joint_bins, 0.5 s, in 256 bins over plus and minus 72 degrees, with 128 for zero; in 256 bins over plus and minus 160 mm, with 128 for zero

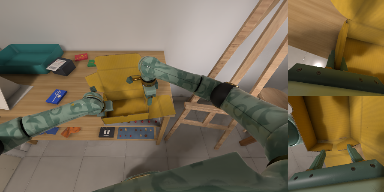R joints 59 24 -64 90 97 -121 8, 485 -120 87, 1 -1 -100, 100 -1 1, 68. L joints 61 30 -86 96 58 -83 94, 506 118 23, 43 -3 -90, -8 -100 0, 10. Torso joints 358. Base. Head -13 53. Camera 128 -16 587, 59 -14 -79, -23 -97 0

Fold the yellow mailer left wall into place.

136 127 125 133 139 121 141 162 129 129 128 131 130 125 129 0 128 128 128 128 128 128
